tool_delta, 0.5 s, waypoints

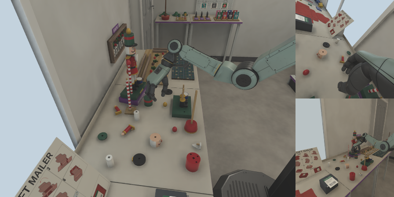R 38 586 790, 3 100 -1, -86 2 -51, 38, tips 20 28 148, 30 85 149, 8 86 149, -14 48 79. Base. Camera 739, -2 61 80, 100 3 0

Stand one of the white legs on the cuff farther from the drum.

R497503503501501500506t500496500i500503501m500502500r500500500 B555500501
